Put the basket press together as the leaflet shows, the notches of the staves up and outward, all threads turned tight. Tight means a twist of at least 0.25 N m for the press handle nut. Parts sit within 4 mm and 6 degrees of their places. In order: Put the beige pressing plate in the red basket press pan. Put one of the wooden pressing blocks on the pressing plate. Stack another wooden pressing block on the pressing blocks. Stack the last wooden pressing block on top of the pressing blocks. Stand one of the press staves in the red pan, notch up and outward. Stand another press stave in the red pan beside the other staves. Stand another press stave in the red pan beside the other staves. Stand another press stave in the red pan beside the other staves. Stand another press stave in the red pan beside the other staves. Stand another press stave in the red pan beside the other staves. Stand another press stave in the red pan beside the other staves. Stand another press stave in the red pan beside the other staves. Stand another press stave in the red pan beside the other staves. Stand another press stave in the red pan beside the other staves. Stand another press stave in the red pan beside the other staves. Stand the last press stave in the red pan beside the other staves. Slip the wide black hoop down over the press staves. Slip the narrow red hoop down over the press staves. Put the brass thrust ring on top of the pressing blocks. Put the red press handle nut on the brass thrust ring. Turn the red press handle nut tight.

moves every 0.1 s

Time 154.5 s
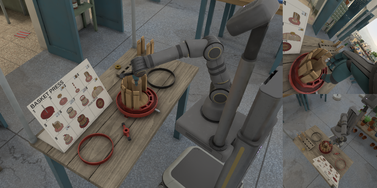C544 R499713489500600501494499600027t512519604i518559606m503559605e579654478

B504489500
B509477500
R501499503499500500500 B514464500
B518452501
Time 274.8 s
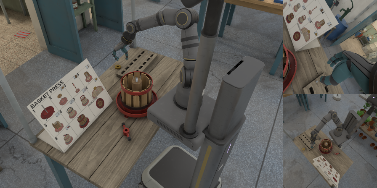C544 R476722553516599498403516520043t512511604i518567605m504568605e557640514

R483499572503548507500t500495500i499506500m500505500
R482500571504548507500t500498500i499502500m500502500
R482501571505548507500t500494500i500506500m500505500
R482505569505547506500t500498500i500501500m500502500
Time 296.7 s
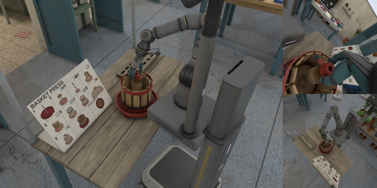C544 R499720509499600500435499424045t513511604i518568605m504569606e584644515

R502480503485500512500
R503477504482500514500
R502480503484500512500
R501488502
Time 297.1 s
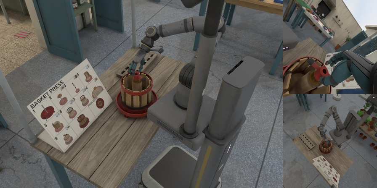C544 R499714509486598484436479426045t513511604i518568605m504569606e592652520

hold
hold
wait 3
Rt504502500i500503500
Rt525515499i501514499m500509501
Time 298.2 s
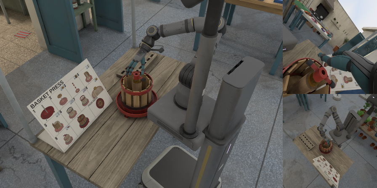C544 R499713509483597480437474427040t562558582i521609592m504613599e594654521

Rt487528480i501510491m500514490
Rt494509493i499500500m500502498
Rt496496504i494481516m500481513
Rt493483511i492453524m500441515
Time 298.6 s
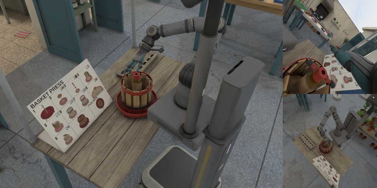C544 R499713509483597480437474427022t552583565i520614588m503622592e594654521

Rt483471510i494432518m501418488
Rt474463501i498445507m502433464
Rt475468494i500468499m502467463
Rt483479496
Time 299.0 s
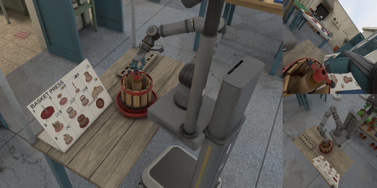C544 R499713509483597480437474427000t528548571i514548607m505538571e594654521

Rt491491496i500495499m500498494
Rt496496499m500500495
R505499501i500497499
R516500503t499498499i500496499
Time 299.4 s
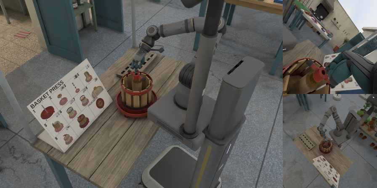C544 R499713509483597480437474427000t519538568i514544606m505537564e594654520

R525503505t499499499
R530510506
R526517505
R516522503
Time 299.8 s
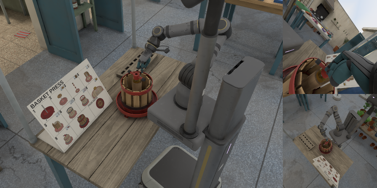C544 R507715511483597480437474427000t517537568i514540605m505537562e600655517

R507520497
R501513487
R494506477
R485502468
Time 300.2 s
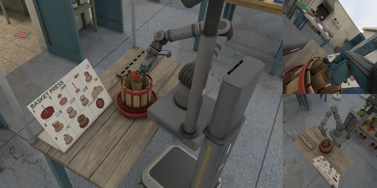C544 R509720508483597480437474427000t517537568i514540605m505537562e601656517

R472500468
R461500476
R455500491i500502501
R454500508
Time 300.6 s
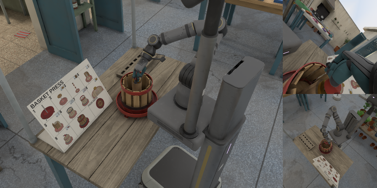C544 R499720500484597480437475426000t517537568i515538604m505537562e593654522

R461501525
R473501538500500501500i499503501
R490502545
R508501547
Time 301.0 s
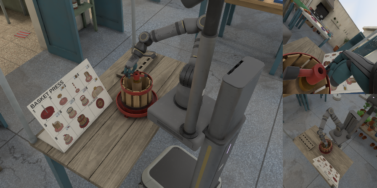C544 R489720509483597480438474426000t517537567i514540605m505537562e584657528

R525501540e517504496
R539501528
R545500510
R546500492i500498499
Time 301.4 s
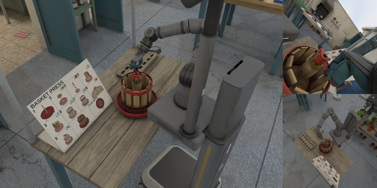C544 R498721519483596480437474427000t518537567i514544606m505537562e591658526

R538500475
R526501462
R509501455i500497499
R492501454i500498500
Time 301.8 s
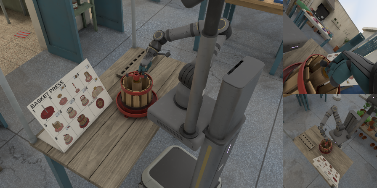C544 R508721510483597480437474427000t517537567i515540604m505537562e600655517

R475500462
R462500474i500499500
R455500491i500501500
R454500509
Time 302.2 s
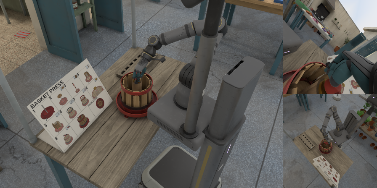C544 R499721500483597480438474426000t517537567i515536603m505537562e593654521

R461500525i499504501
R473501539i500502501
R490502546
R508502547i500501501
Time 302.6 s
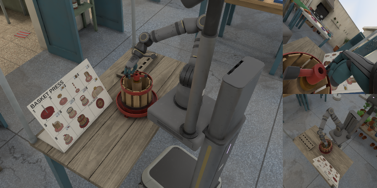C544 R489721509483597480438474426000t517537567i515540605m505537562e583656528

R525501539i499501500
R538500527
R545500510i499501500
R546500492i499501500
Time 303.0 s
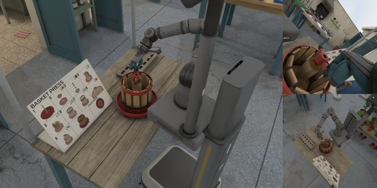C544 R496721519483596480438474427000t517537567i514540604m505537562e590657526

R539501475
R526501462
R509501456i499502501
R491500455i499502501e497489493
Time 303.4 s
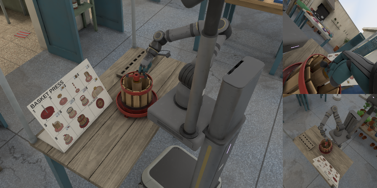C544 R508722510483597481437474427000t517537567i515538604m505537562e600655517

R475500462i499503501
R462500473i499503501
R455501491
R454500509
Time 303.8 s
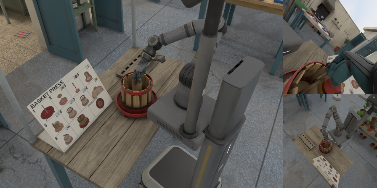C544 R499722500483597480438474426000t517537567i515540604m505537562e592652521

R461500525i499503501
R473501539
R485502539
R494501528
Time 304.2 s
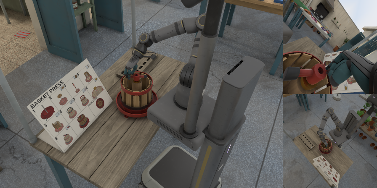C544 R489722509483597480438474426000t517537567i514542605m505537562e582655527

hold
Ri500499500
hold
Ri500498499
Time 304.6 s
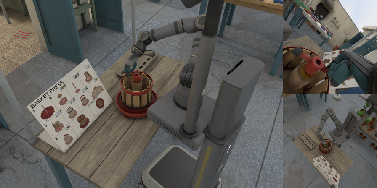C544 R488722512483597480438474426000t517537567i514542605m505537562e582656528

hold
R501500503
R508500512i500497499
R518500523i500498500
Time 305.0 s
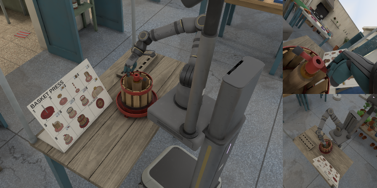C544 R489722513483597480438474426000t517537567i514542605m505537562e582656528

R530500526i500497499
R539500520
R543501505
R542501490
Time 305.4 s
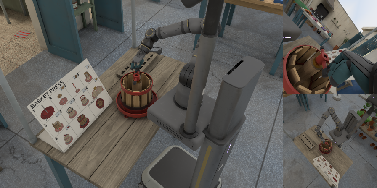C544 R497722519483596480437474427000t517537567i515539604m505537562e590656525

R535501475i500499500
R525500464
R510500458i500501500
R495500457
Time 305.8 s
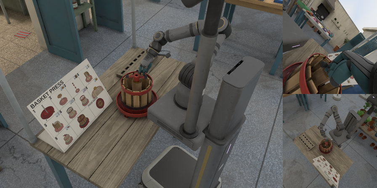C544 R508722510483597481437474427000t517537568i515538604m505537562e599654517

R479500462
R468500471i500501500
R459501485i500501501
R456501500i499502501e459498522
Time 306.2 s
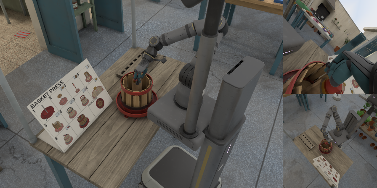C544 R501722500483597480438474426000t517537567i515537603m505537562e593652520

R459501516
R466500529i499504501
R480501540i499503501
R493502545i499504501
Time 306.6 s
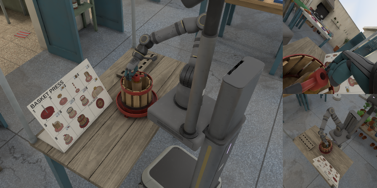C544 R489722506483597480438474426000t518537567i515538604m505537562e582653526

R510501543i499504501
R523500537i499504501
R530500526
R531500516
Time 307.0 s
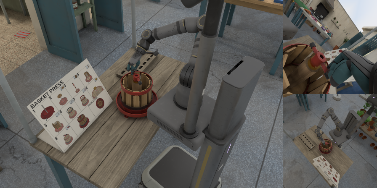C544 R494723518483596480437474427000t517537567i514541605m505537562e585656527

R526500507
R521500501
R516500498
R513500497
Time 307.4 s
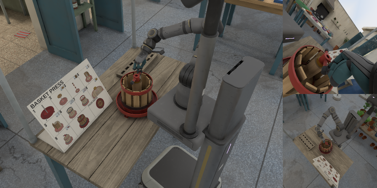C544 R501723520483596480437474427000t517537567i514541605m505537562e591655524

R511500496
R509500496
hold
Ri500499500
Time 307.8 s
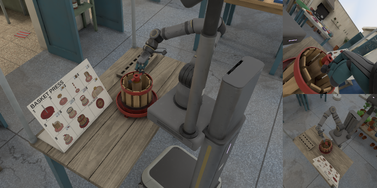C544 R504723519483597480437474427000t517537567i514543605m505537562e593655522

R503500498
hold
Ri500497499
hold
R498500499
R491499502
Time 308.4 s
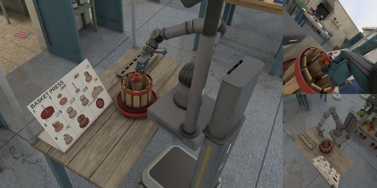C544 R504723519483597480437474427000t517537567i514544606m505537562e593655522

R488490504
R490474504i501496499
R499459499i500498499
R509450493i500499500
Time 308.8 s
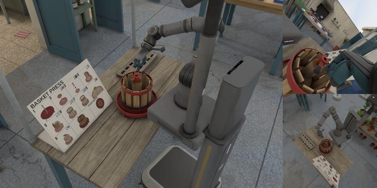C544 R501717520483597480437474426000t517537567i515540604m505537562e591653521

R516452489
R517460488
R513472491
R508485494
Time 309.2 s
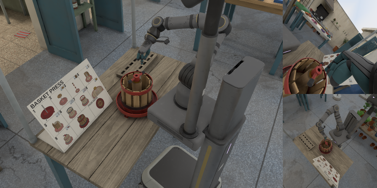C544 R506703516483597481437474426000t517537567i515539604m505537562e597649513

hold
hold
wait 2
Rt500501502i500504501m500500501
Rt499499515i499516504m500500510
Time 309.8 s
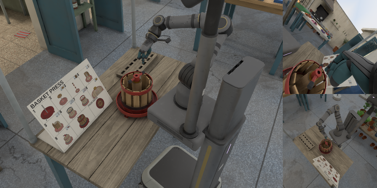C544 R507702515483597480437474426000t517537568i515539604m505537563e598648512

Rt498484532i499528504m499511528
Rt496464534i502541501m498537539
Rt496456521i503537497m499549531
Ri504524496m500537515
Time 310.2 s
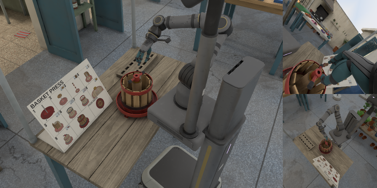C544 R507702515483597480437474426052t514508605i515578607m503566603e598648512

Rt499483499m500520502
Rt500492499m500510500
hold
hold
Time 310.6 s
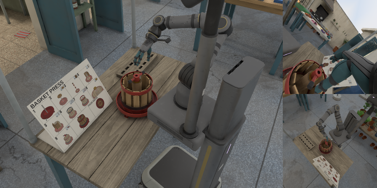C544 R507702515483597480437474426081t513490603i518588605m503589606e598648512

Rt500499500
hold
hold
hold
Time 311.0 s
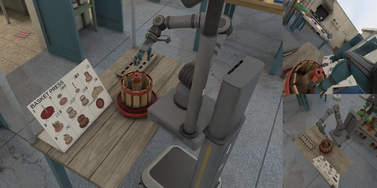C544 R507702515483597480437474426081t513489603i518588605m503590606e598648512

hold
hold
hold
hold
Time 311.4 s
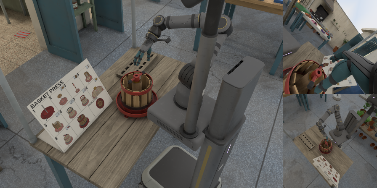C544 R507702515483597480437474426081t513489603i518588605m503590606e598648512

hold
hold
